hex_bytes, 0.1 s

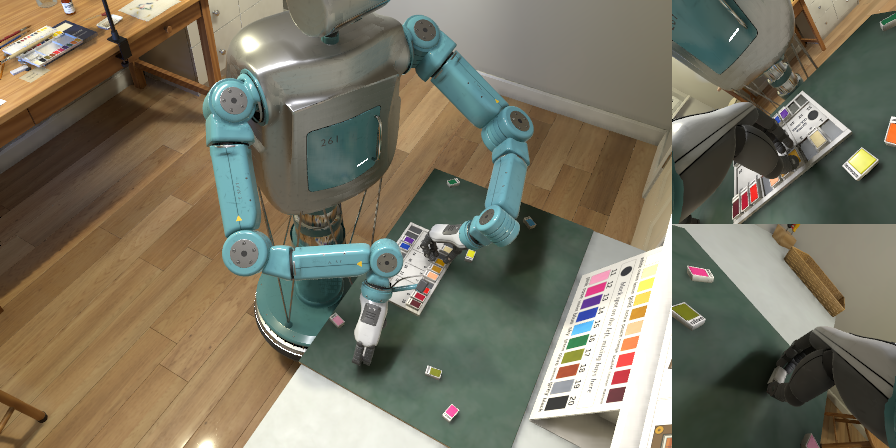R 81 1072 575, 0 100 0, -39 0 -92, 26, tips 15 27 124, 21 68 125, 4 69 124. L 265 1058 822, -1 100 0, 84 1 -54, 14, tips 15 -32 124, 21 -61 125, 4 -62 125. Base. Camera 1102, 1 75 66, 100 -1 0

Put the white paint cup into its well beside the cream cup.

8028027C3800800800E257F37BD81B80282581A80C82480C801802844800800800E238037AF7E38008327F08008187F0800800800
